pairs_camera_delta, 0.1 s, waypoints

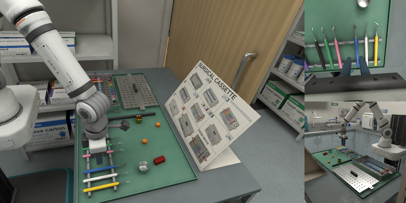R -181 191 649, -10 79 60, 29 60 -74, 21. Base. Camera 640, 10 -79 -60

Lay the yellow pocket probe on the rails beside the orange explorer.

position x=+18 y=+53 z=-44 rotation rx=-0.4 ry=+0.1 rz=-0.1
